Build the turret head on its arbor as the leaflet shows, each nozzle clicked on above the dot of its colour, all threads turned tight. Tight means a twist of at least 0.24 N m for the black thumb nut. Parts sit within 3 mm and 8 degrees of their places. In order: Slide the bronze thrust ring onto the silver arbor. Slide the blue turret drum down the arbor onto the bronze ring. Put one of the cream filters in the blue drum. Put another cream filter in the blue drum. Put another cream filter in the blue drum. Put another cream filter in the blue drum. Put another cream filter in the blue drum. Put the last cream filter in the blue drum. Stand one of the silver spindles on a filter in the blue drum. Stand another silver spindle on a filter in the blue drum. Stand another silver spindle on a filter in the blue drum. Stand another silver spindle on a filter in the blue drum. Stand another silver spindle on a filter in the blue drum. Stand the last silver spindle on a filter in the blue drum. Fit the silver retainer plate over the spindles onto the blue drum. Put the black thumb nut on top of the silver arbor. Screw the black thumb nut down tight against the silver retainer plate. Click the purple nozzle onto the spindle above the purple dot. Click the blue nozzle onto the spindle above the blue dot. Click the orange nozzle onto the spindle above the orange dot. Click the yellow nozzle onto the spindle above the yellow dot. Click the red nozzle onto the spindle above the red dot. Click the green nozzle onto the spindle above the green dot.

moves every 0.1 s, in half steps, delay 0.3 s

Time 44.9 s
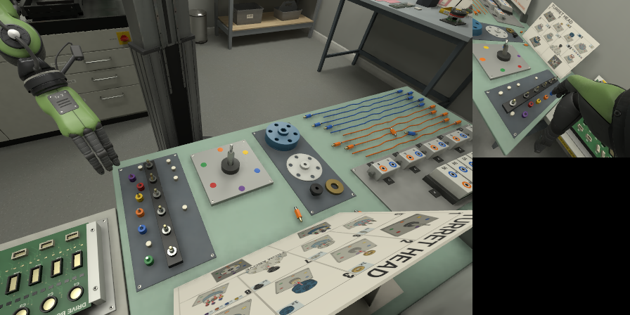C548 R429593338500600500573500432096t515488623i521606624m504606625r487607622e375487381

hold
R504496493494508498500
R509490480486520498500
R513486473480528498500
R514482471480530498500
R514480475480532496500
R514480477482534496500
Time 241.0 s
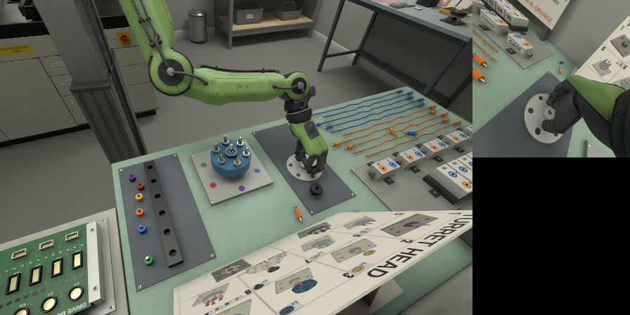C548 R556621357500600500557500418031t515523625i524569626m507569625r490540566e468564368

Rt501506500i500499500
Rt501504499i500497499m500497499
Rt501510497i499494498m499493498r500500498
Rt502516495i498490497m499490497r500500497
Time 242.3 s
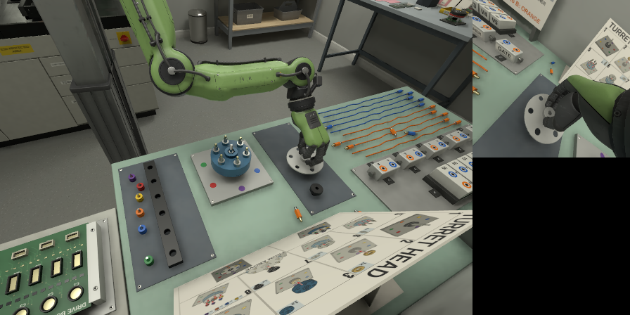C548 R554611358500600500545500410020t515528624i524562625m506564626r490540560e469562367

R412456554500502502500
R418466552499484502500r500501499
R427474546498470500500
R445490536500474502500
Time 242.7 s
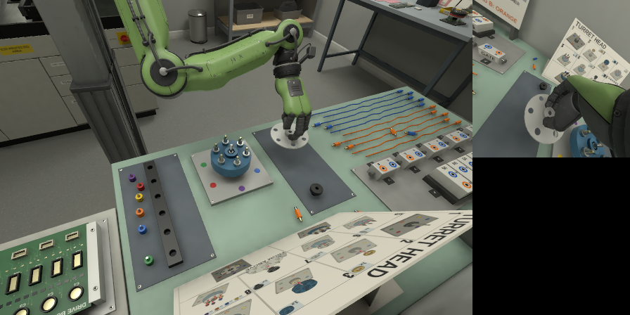C548 R537596368501600500528499404020t515528624i524562625m506564626r490541557e461563363

R465504525r500501499
R485508514
R496504507
hold
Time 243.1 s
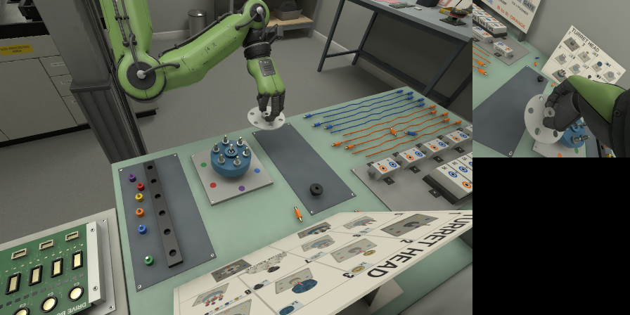C548 R525591376501600499542498409020t515528624i524562625m506564626r490542556e453563360

R499498502500500500500
B500500499
B500500491
B500500477
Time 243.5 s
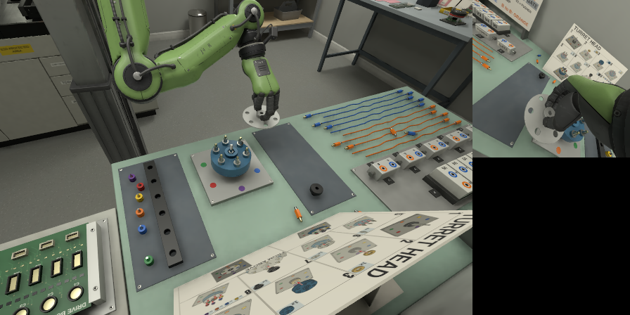C548 R522592377500600500543500410020t515528624i524562625m506564626r490543556e452563361

R500500500 B500500460
R498500499 B500500445
R498500499 B500500434
B500500429
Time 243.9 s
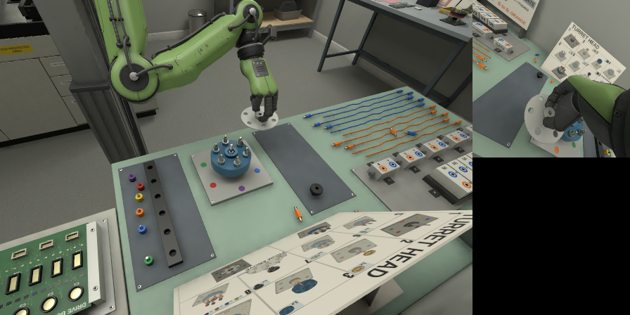C548 R521592375500600500540500408020t515528624i524562625m506564626r490543556e449563359

B500500429
B500500432
B500500440
B500500451
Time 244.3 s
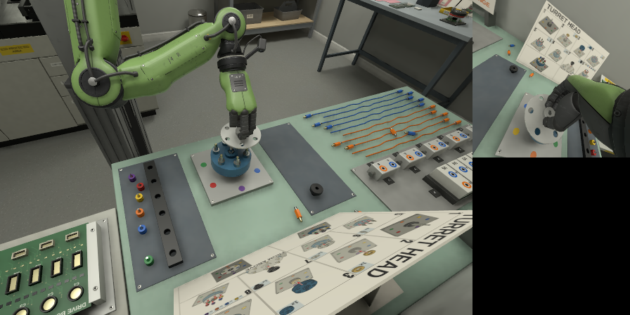C548 R503592353500600500521500402020t515528624i524562625m506564626r490543556e428563353

B500500467
B500500484
R504498502
hold
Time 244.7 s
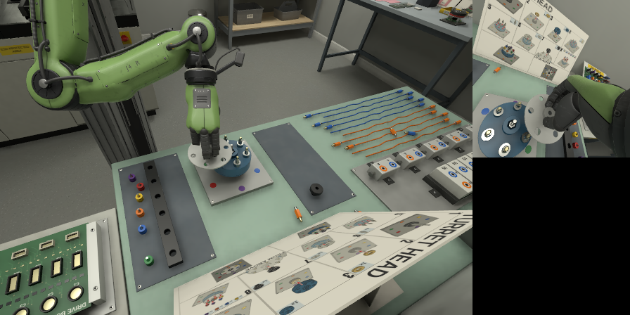C548 R487592339500600500505500400020t515528624i524562625m506564626r490543556e414563351

hold
hold
hold
R505484506497490500500
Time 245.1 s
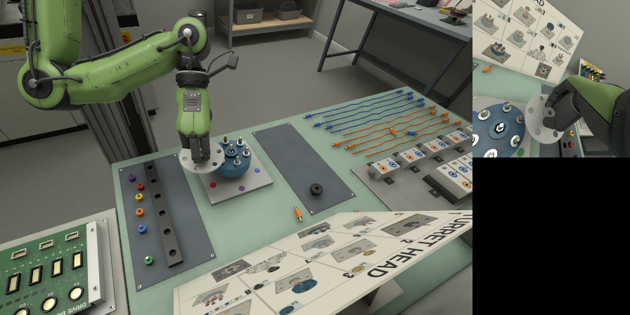C548 R486592338500600500503500400020t515528624i524562625m506564626r490543556e414564351

R514470512497478500500
R524474519500472500500
R532488526503472500500
R534498529503466500500
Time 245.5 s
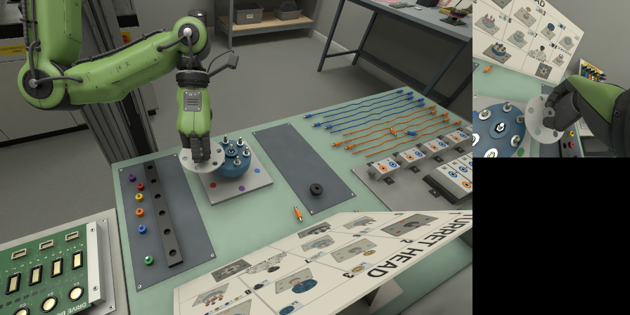C548 R486590339500600499508499400020t515528624i524562625m506564626r490543556e414563351

R534502529500462500500
R532508529500462500500
R532510529500464500500
R533514530500464500500
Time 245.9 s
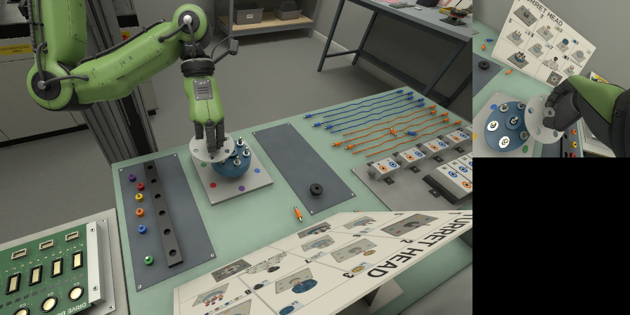C548 R493588344500600500531500405020t515528624i524562625m506564626r490543556e417566354

R532518529500468497500
R524522522500474497500
R515522514500482500500
R506514508
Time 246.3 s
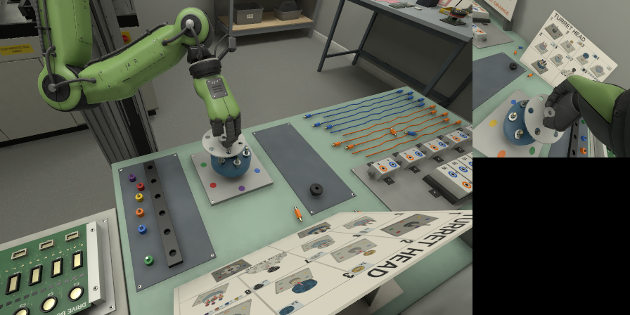C548 R499590349499600500552500415020t515528624i524562625m506564626r490543556e418568358

hold
R501500502
hold
hold
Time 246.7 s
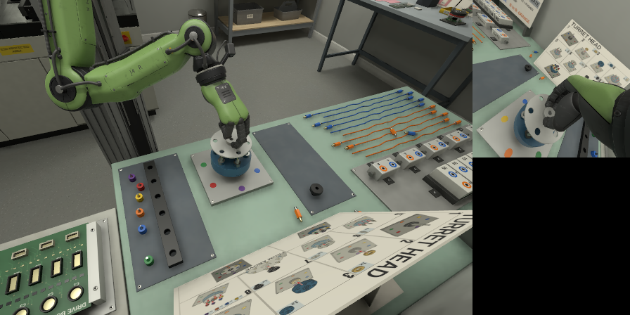C548 R502594352500600500563500422020t515528624i524562625m506564626r490543556e417570361

R501502502500498500500
R501506502
R498510501500498500500
R498512501500496500500
R500516500
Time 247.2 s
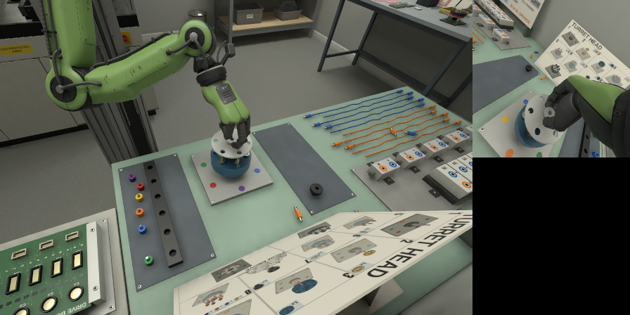C548 R503595352500600500564500423020t515528624i524562625m506564626r490543556e417570362

R500522500500494500500t501518494m500491496
R500526500500494500500
R498526501500494500500
R498516501
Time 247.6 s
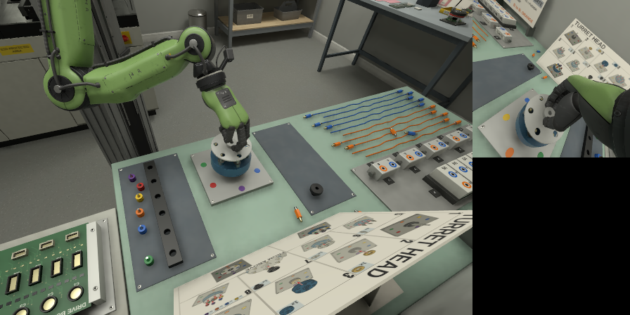C548 R503598352500600500566500425020t515528624i524562625m506564625r490543556e415571362

hold
hold
Rt499518495i497491497m500493497
R501502502t499514497i498493498m500494498
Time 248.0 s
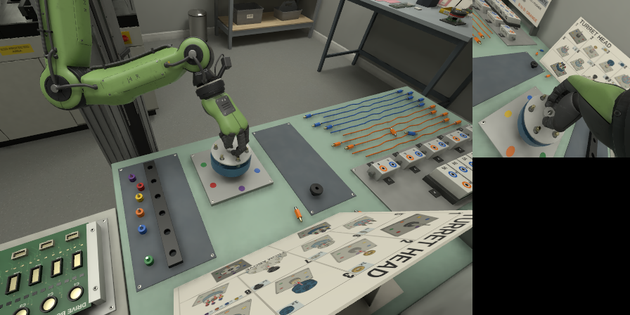C548 R502601352500600500568500427020t516528624i524562625m506563625r490543556e413571363

R501504502t500505499i500498499m500498499
Rt500499500i501501500m500501500
Rt500498500i501502500m500502500
R501498502t500497500i500503500m500503500
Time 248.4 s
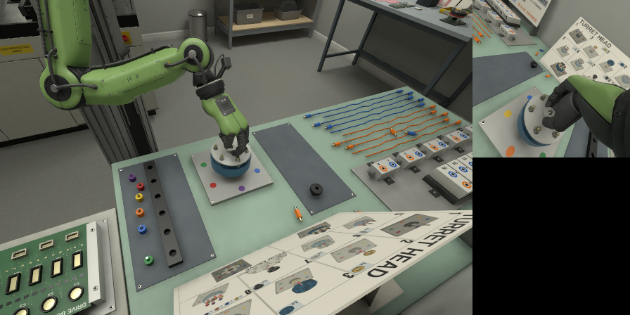C548 R502601352500600500568500427020t516527625i524562626m507563625r490543556e413571363

R501484502500504500500m500503500
R501468502500508500500t500500499
R501458502500510500500t500501500i500502500m500502500r500500501
R501458502500510500500t499501500i500502500m500501500r500499505
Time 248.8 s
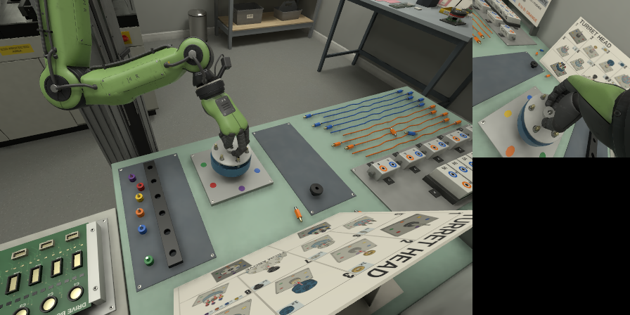C548 R502600352500600500567500426026t516524625i525565625m507566625r490543556e414571362

R500466500500508500500i499502500
R500476500500506500500r500499505
R500488500r500499505
Rr500499505
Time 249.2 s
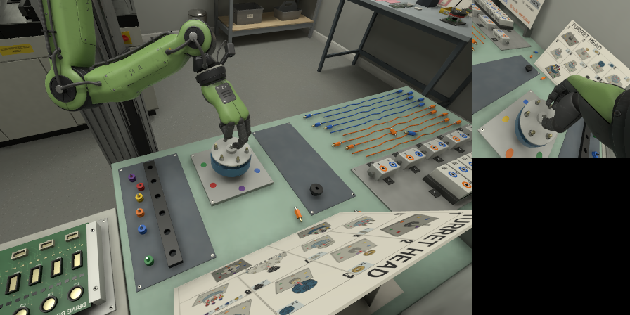C548 R503592352500600500562500422028t516525624i524567625m507568625r490542560e418570361

Rr500499504
hold
hold
hold
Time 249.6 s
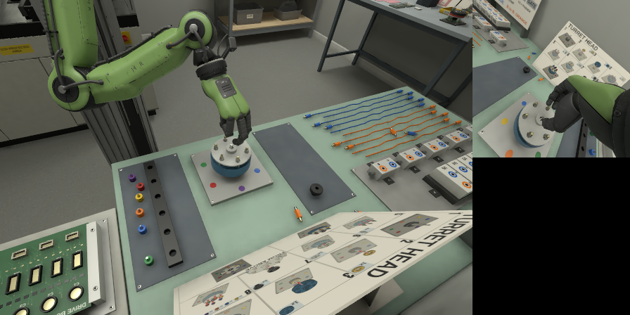C548 R503591352500600500561500421028t515525624i524568625m507568625r490541565e419570361

Ri500502500
Rt499492502i499511502m499493496
Rt499478502i496525502m498481478
Rt500469499i495530499m499476459
Rt500472497i494525496m502486459
Ri495514496m501497476
Rt500492498m500499491
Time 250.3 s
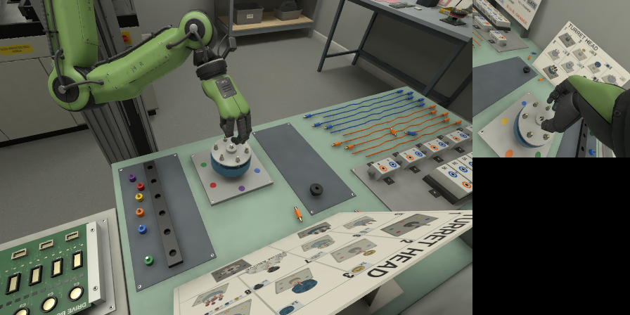C548 R503591352500600500561500421044t515511627i521587628m504553611r490540566e419570361

Rm500499495
hold
hold
hold
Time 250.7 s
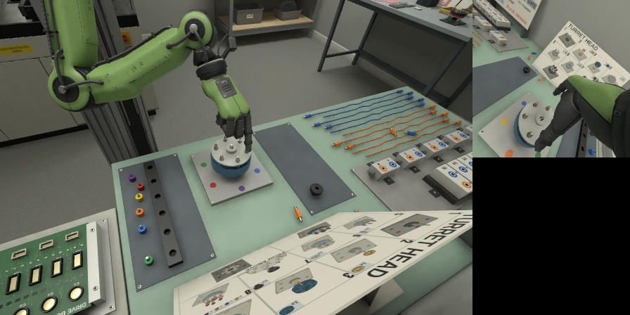C548 R503591352500600500561500421071t515489623i516605624m506544578r490540566e419570361

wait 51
R500498500t500503501i500498501
R509486498500504500500t500513502i499485502
R522476493t500515501i499483501
R548486487500500500500t500512500i500487500
R569504478500494500500t500509499i500490499
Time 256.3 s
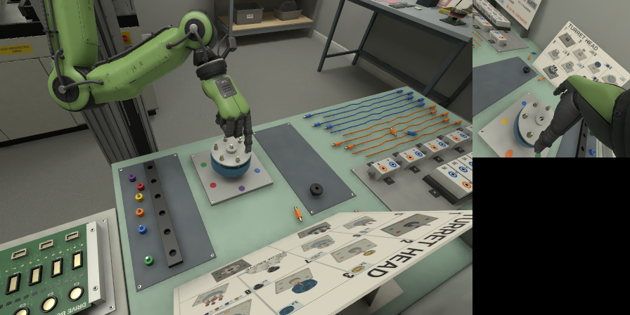C548 R503591352500600500561500421071t515488623i515606624m506543574r490540566e419570361

R587520472500490500500t500512500i500487500
R594530469500488500500t500504500i500497500
R599534468500486500500t501509500i501493500m500500499r500500499
R599534468499486498500t500503500i500497500m500501500r500499500
